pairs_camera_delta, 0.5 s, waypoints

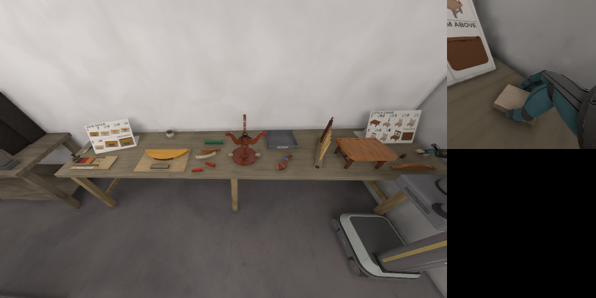R 1625 29 1215, -14 20 97, 94 -28 19, 47, tips 13 9 105, 18 68 105, 4 69 105. Base. Camera 1751, -7 -71 -70

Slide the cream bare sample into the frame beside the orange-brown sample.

position x=-38 y=-56 z=-42 rotation rx=+1.7 ry=+2.0 rz=+2.5 grip=-15 thumb thumb_x=+1 thumb_y=+16 thumb_z=-2 index index_x=-1 index_y=-12 index_z=-1 middle middle_x=+0 middle_y=-7 middle_z=-1 | base forward=+0 left=+0 turn_left=+0.0
